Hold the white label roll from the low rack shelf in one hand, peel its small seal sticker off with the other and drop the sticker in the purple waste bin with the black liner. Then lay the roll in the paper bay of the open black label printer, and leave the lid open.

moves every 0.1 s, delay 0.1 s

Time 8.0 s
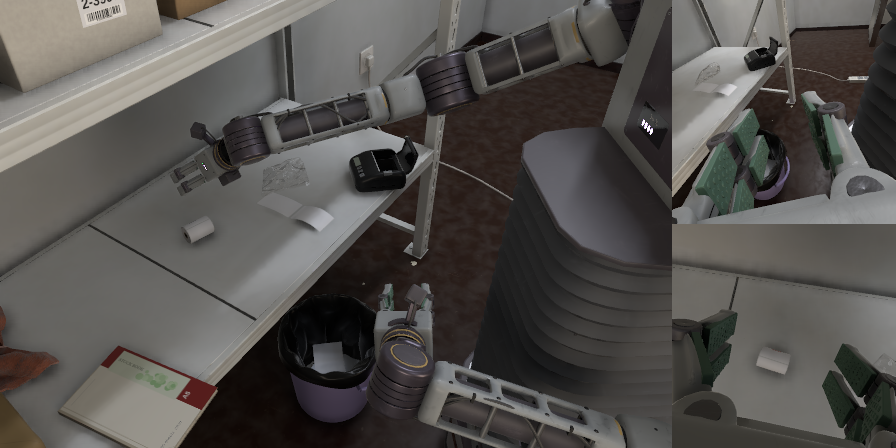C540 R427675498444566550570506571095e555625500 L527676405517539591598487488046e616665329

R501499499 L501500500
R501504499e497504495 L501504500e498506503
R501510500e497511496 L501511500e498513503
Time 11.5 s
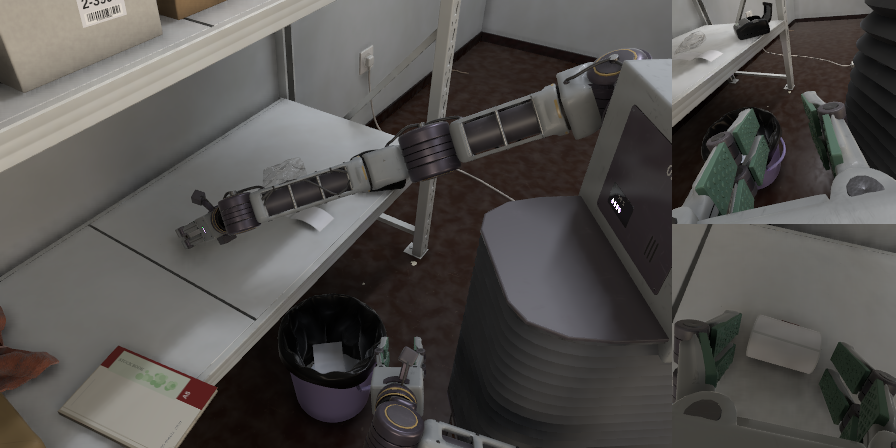C540 R420719504447565555574503568080e547653484 L527711405517539591598487488046e616700329

hold
hold
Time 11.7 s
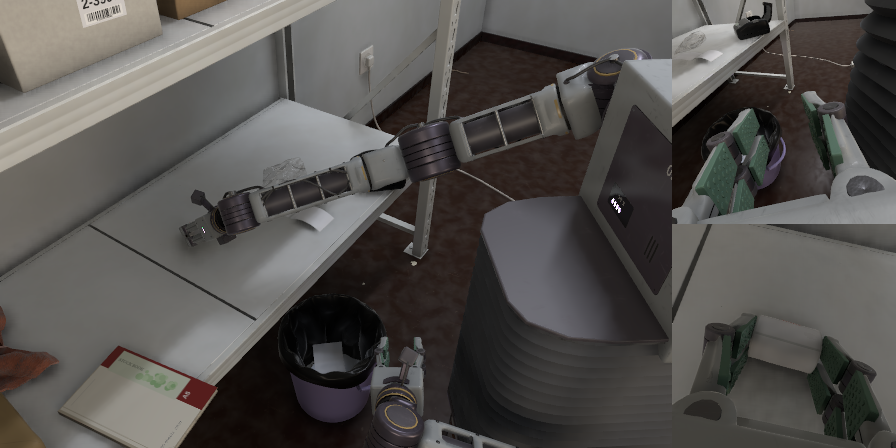C540 R420719504447565555574503568064e547653484 L527711405517539591598487488046e616700329

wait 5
R502497500
hold
hold
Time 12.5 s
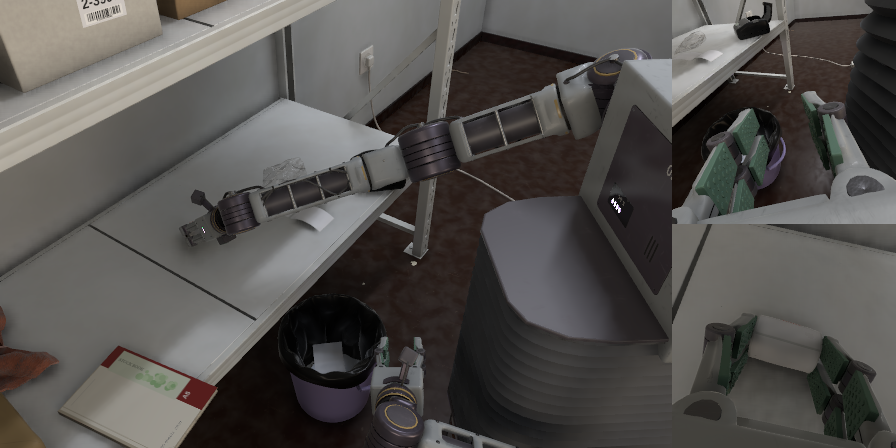C540 R420719504447565555574503568064e547653484 L527711405517539591598487488046e616700329

hold
R506492497500498500500
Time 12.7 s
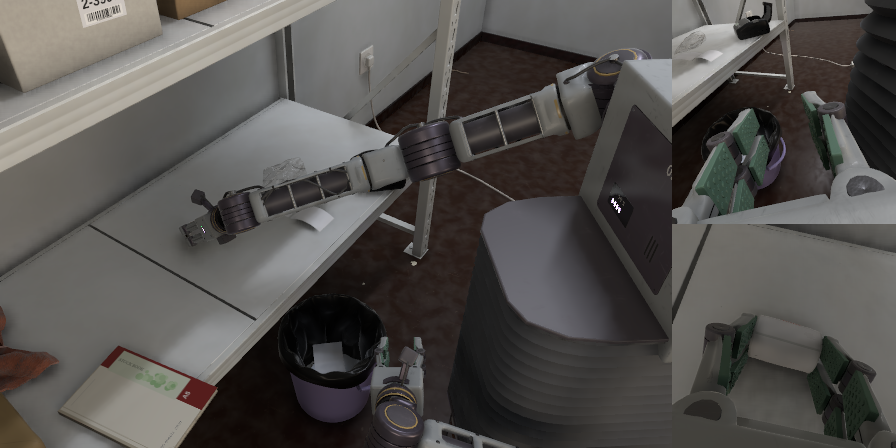C540 R420719504447565555574503568064e547653484 L527711405517539591598487488046e616700329

R510487495499496500500
R513486495499496500500
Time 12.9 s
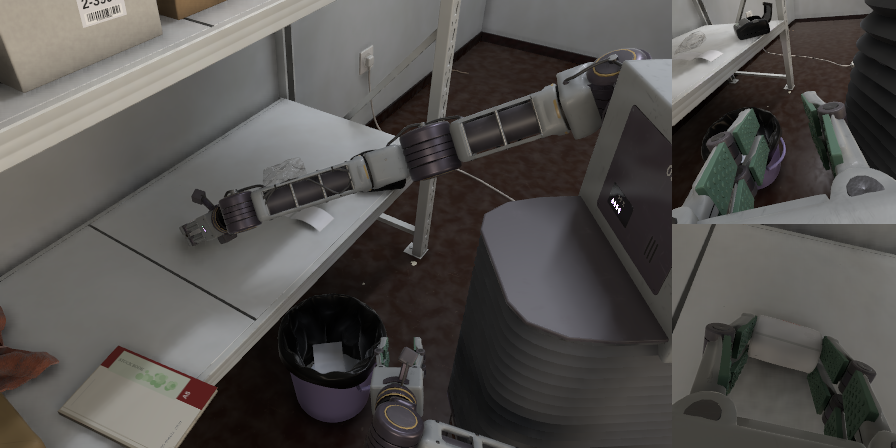C540 R421716503446565553572503570064e550657491 L527711405517539591598487488046e616700329

R514487493499494500500
R517489491498492499500
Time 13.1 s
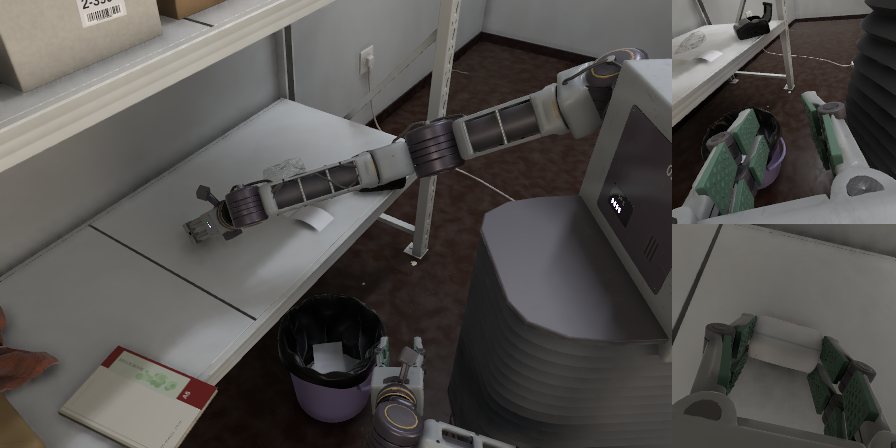C540 R425714501443565549568504573064e553659497 L527711405517539591598487488046e616700329

R520490491498491499500
R520490491497491499500
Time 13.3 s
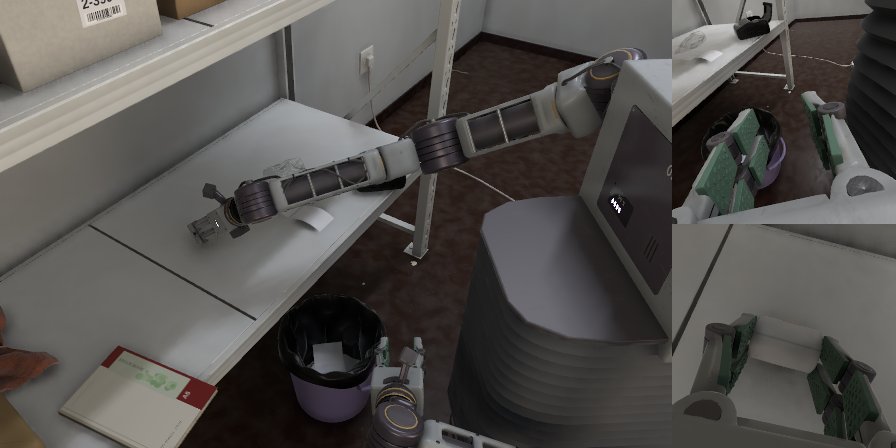C540 R428712500441566546564504577064e558662504 L527711405517539591598487488046e616700329

R523490489497489499500
R528490487496486499500
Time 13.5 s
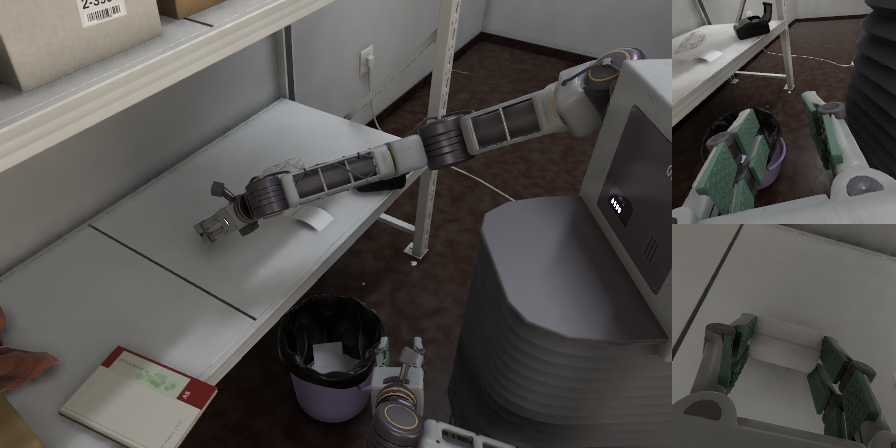C540 R432710497438568540558506581064e563663511 L527711405517539591598487488046e616700329

R533492485496484500500
R535492484496483500500
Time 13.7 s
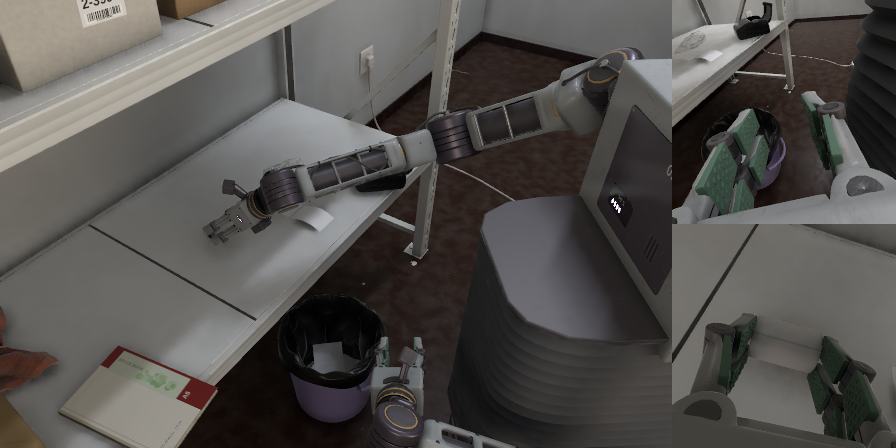C540 R439709494434569530549508587064e569664519 L527711406517539591598487488046e616700329

R536492482496482500500
R537492482496481501500
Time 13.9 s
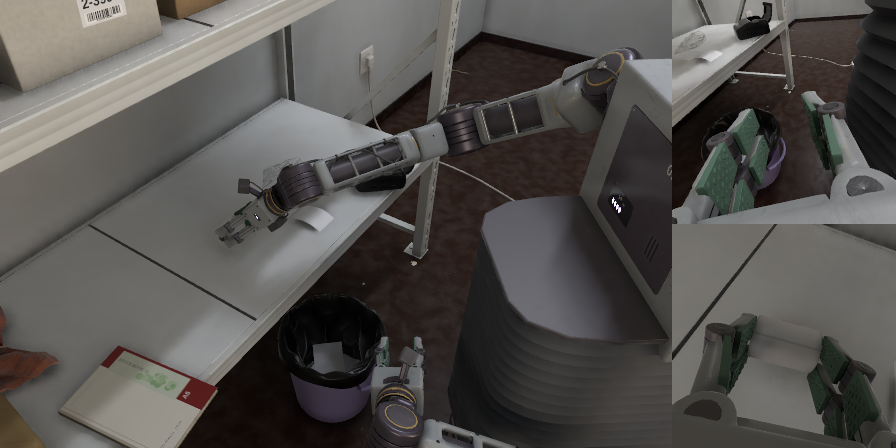C540 R449707490430569517534511593064e576664526 L527711406517539591598487488046e616700329

R537494482496481502500
R537494482496481502500
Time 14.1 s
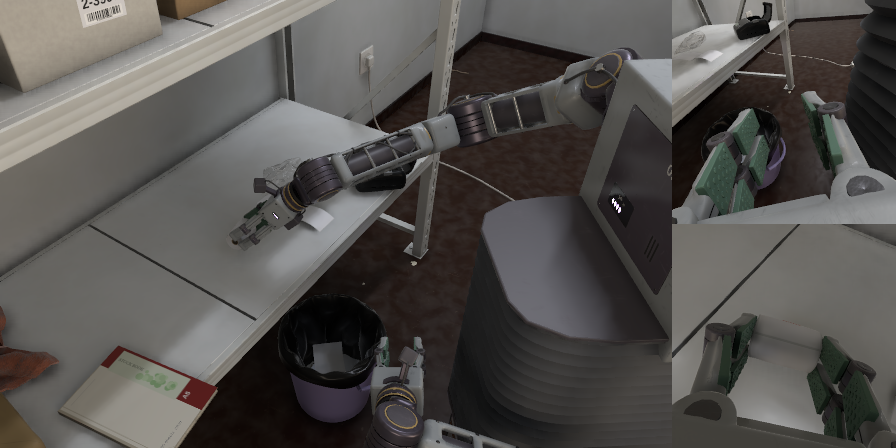C540 R454706487427568509524514596064e583662534 L527711406517539591598487488046e615700329

R537494482496481502500
R537494483496481503500
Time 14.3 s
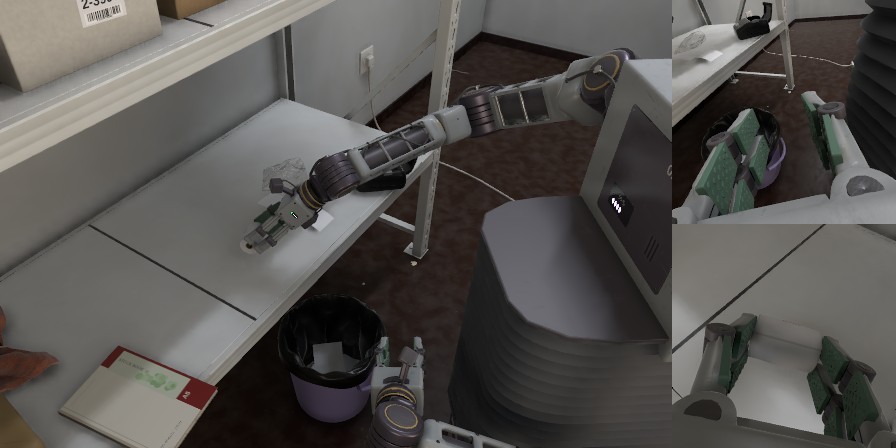C540 R462705483426567497511516598064e589659540 L527711406517539591598487488046e615700329

R537495483496481504500
R537496483497481505500
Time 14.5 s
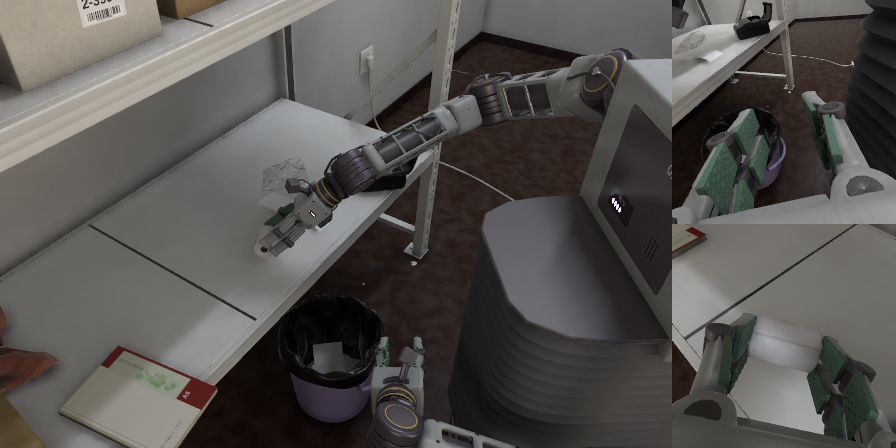C540 R470704480425565485497519598064e595654545 L527711406517539591598487488046e615700329

R538496483497481505500
R538496483496481505500
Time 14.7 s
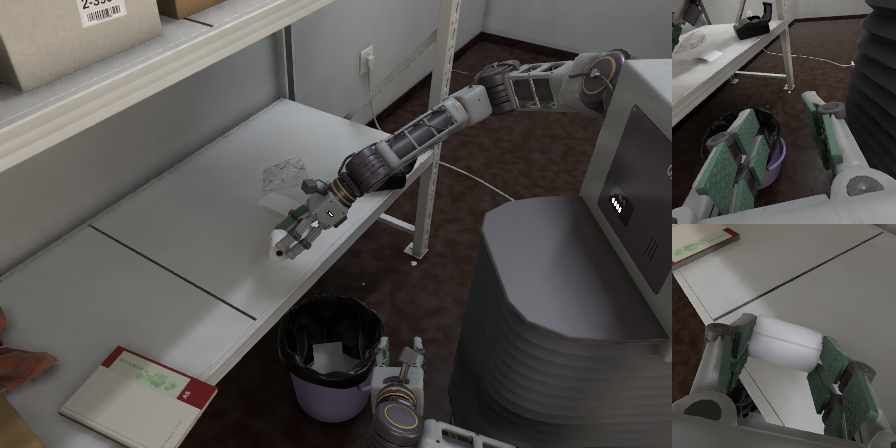C540 R477704476426562474483520596064e600649550 L527711406517539591598487488046e615700329

R537496483496482506500
R537496483496482507500
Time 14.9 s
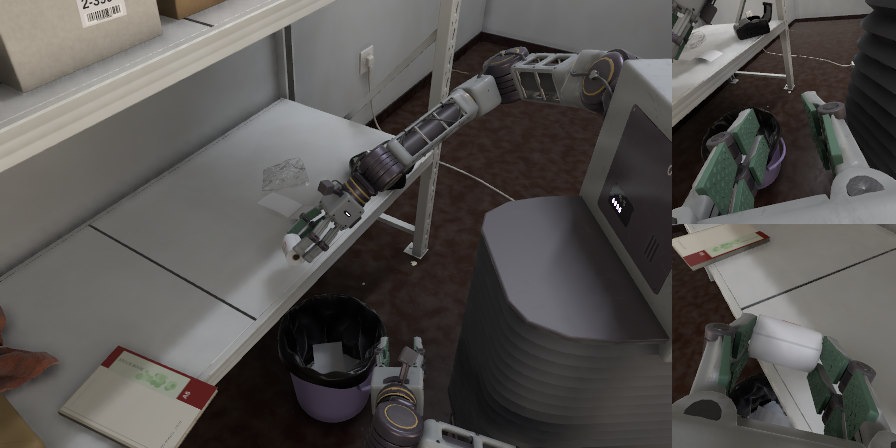C540 R487703472428556460467522592064e604644553 L527711406517539591598487488046e615700329

R537496483496482508500
R537496483496483508500
